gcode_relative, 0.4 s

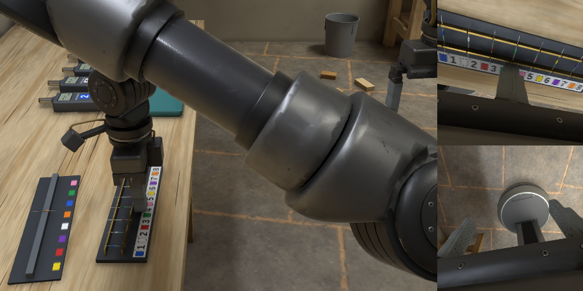R 455 44 1004, 0 0 -100, 0 -100 0, 110. L 428 517 887, -1 -4 -100, 99 -11 0, 0. Camera -256 475 1397, 85 -11 -51, -12 -99 0

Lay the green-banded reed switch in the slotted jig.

T2 G91 G1 X-1.0 Y-0.7 Z-0.5 A0.0 B0.0 C0.0 S14.0
